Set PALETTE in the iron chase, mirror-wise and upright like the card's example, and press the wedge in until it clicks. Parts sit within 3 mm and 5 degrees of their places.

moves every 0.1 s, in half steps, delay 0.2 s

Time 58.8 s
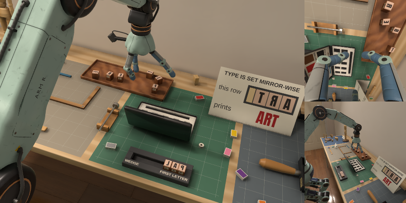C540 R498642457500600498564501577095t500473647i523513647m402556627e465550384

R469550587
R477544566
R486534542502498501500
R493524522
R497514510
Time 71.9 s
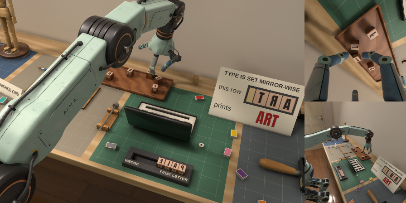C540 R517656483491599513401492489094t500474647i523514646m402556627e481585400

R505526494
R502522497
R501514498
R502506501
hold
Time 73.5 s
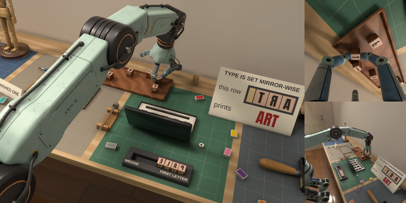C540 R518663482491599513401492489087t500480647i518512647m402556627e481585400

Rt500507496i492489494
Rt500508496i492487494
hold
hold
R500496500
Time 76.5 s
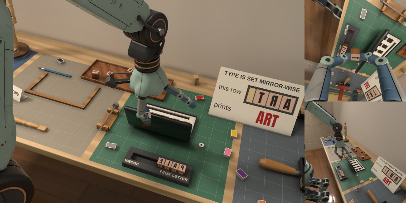C540 R509636388512599498548495588085t500480646i516511647m402556627e450524341

R498564489500526497500
R498546496501516498500
R498528499501508498500
R498512499
R500504500
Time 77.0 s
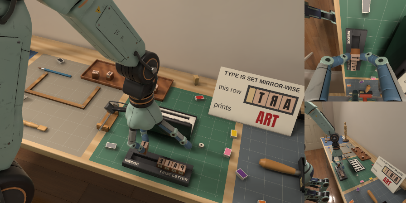C540 R508653383515599496570492571085t500480646i516511647m402556627e456527348

R500502500
R500500500500502500500
hold
R500500500
hold
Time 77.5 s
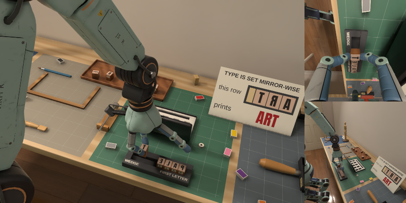C540 R508654383515599496571492570085t500480646i516511647m402556627e456527348

R503502500
R504502498
R511506496
R518510493
R526514492
R527518491500502500500
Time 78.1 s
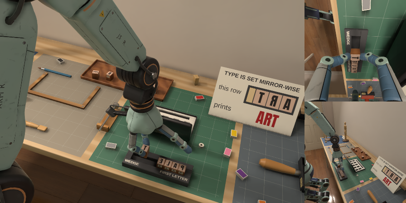C540 R510655382515599496571492570085t500480646i516511647m402556627e458528349

R520520493
R512520497
R506518499
R501516498
R502514497
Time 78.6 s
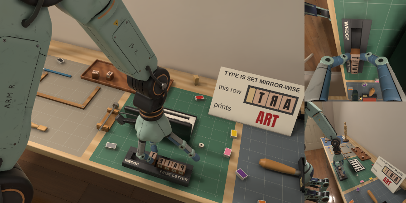C540 R515661380515599496571492570085t500480646i516511647m402556627e463530353

R507512498
R507508498t500501501i500499500
R504504498t500502501i500498500
Rt500503501i500496500
Rt500505499i499495499
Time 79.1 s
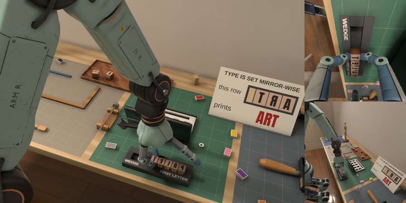C540 R516663380515599496571492570087t500479647i517511647m402556627e466531354

Rt500506498i497493499
Rt500507497i496492498
Rt500494499i501496499
Rt500486498i504498498
Rt500487497i507500498
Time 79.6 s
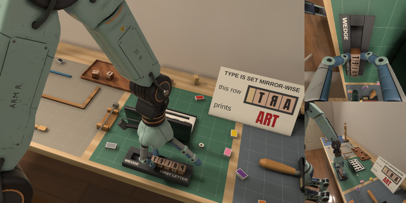C540 R516663380515599496571492570087t500479647i518511648m402556627e466531354

Rt500488499i508504499
Rt500499501i505506500
Rt500504502i500503501
Rt500507501i497501501
Rt500506500
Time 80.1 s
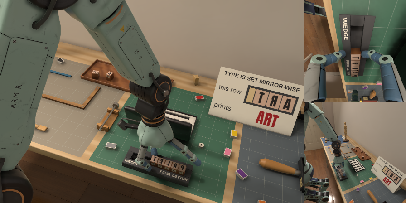C540 R516663380515599496571492570101t500467647i526514646m402556627e466531354

hold
hold
hold
R500494500
R500486500
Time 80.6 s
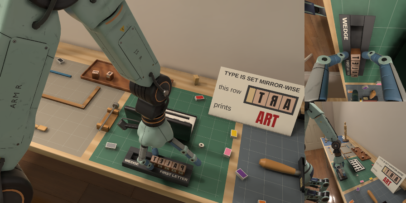C540 R516663380515599496571492570095t500473647i523514647m402556627e466531354

R500474500
R500464500
R500470500
R502482501
hold
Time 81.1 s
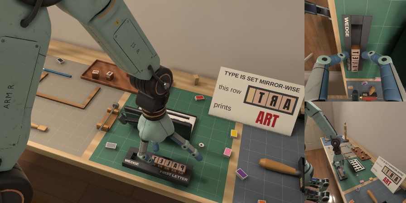C540 R516657380515599496571492570095t500473647i523514647m402556627e461529351

hold
hold
Rm509495509
Rm518490515
Rm519490515
Rm520489513
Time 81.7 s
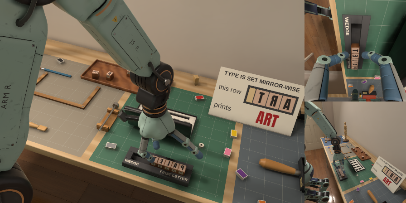C540 R517656380515599496571492570089t500473647i523514647m409552634e461529350

Rm521488511
Rm521488509
Rm521487507
Rm518489504
Rm514492502
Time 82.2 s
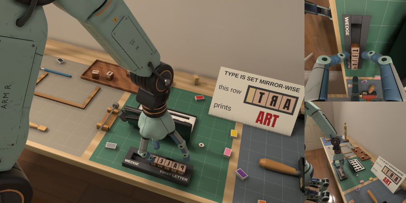C540 R517656380515599496571492570066t500473647i523514647m440535651e461529350

Rm510494500
Rm508496499
Rm507496499
Rm507496498
R500496500m506496498
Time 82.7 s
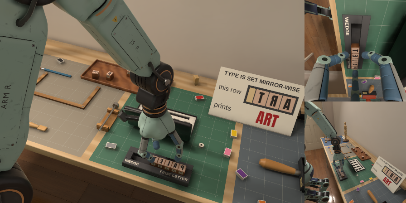C540 R517656380515599496571492570052t500473647i523514647m457525652e461529350

R500490500m506497498
R500476500m506497497
R499460502500498500500m506497497
R500442510500492500500
R499428524502486501500
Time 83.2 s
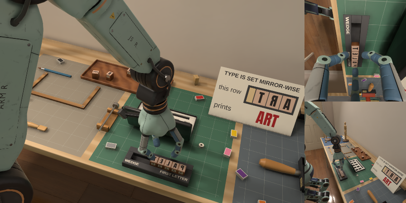C540 R516651380515599496571492570045t500473647i523514647m467519648e458527348

R499422554502478501500
R497428580503470500500
R496446600504464501500
R496466608504460501500
R495482615504458501500
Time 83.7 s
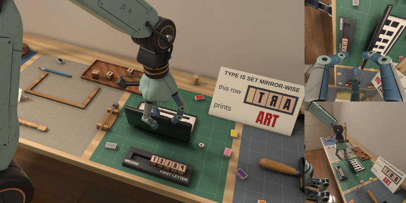C540 R516632397515599501553491584044t500473647i523514647m469518647e453525345

R495494615506456499500
R497504613505454496500
R495510612505454496500
R495516615506454495500
R496522610508454493500
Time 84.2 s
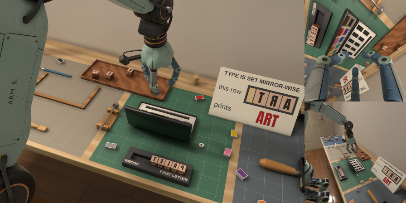C540 R515630429514598511513488598044t500473647i523514647m469518647e461532359

R496528610508454493500
R496530610508454493500
R498534612506456492500
R497538609506460492500
R496544610507462490500
